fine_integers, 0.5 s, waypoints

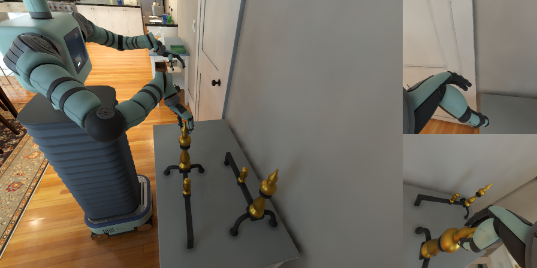R 456 -285 1081, 0 -1 -100, 64 -77 1, 23, tips 13 21 104, 18 57 105, 3 57 106. L 500 201 1158, 32 -56 -76, -87 -50 0, 69, tips 13 1 104, 18 -81 106, 3 -80 106. Base. Camera 350 -865 1552, 22 73 -64, 97 -24 6
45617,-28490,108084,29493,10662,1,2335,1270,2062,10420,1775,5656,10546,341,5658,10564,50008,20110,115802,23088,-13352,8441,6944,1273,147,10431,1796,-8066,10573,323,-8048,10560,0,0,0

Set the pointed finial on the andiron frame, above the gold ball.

45665,-28296,108084,28377,13489,-37,3273,1257,1502,10420,1799,6235,10568,327,6280,10580,50027,20164,115788,23077,-13384,8437,6959,1260,194,10430,1790,-8143,10559,327,-8066,10560,1,3,2
